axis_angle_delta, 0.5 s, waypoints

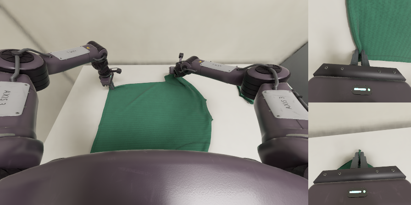R 755 -157 38, 72 0 -70, 0 -100 0, 4. L 614 296 15, 0 0 -100, -100 0 0, 8. Base. Head 0 58. Camera 126 0 600, 53 0 -85, 0 -100 0

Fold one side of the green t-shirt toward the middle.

right position: -0.7 -0.1 1.2; rotation: -0.91 0.21 -0.36 0.1; gripper: 0.0
left position: -0.4 0.0 0.5; rotation: -0.02 -1.00 0.03 1.4; gripper: 0.8
base: 0.0 0.0 0.0
